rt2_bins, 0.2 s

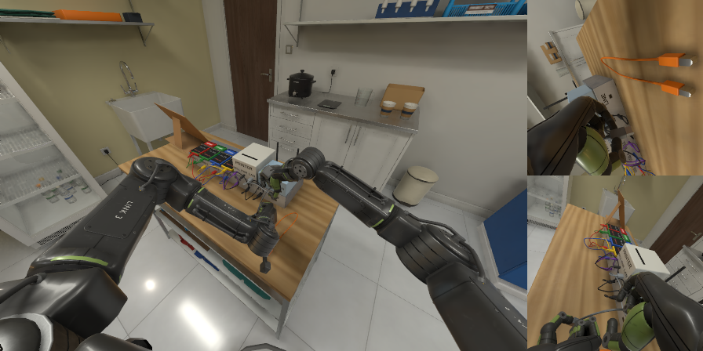R 534 132 194, -8 19 -98, 74 67 7, 16, tips 17 25 107, 17 70 107, 6 43 73, -10 40 64, -21 39 58. L 501 169 99, 48 75 -45, -73 63 27, 3, tips 18 -33 107, 19 -58 109, 6 -45 63, -10 -42 57, -22 -42 51. Base. Head 16 39. Camera 107 24 628, 75 21 -63, 27 -96 0

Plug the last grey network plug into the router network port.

0 128 128 128 128 128 128 207 129 129 127 129 128 128 128 128 128 128 128 129 128 128 128 128 128 128 128 128 128 254 128 128 128 128 129 127 128 128 128 128 128 128 128 128 128 128 128 128 128 128
